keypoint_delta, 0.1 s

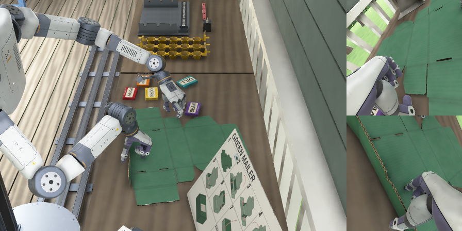R -158 1104 1250, -24 95 -18, 75 30 59, 51, tips 15 1 126, 15 90 128, 6 44 72, -10 40 65, -21 39 58. L -15 1114 1516, 8 99 -9, -61 12 78, 28, tips 16 -17 107, 16 -77 108, 6 -43 74, -10 -41 66, -21 -39 59. Base. Camera 1135, -1 59 81, 100 1 0

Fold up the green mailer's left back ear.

R501514499510503509472492478t500515501i501485501m500500497r500500497l501500497 L504502500499501499499501499t501500500i500501500m500500500r500500499l500500500 B500500500
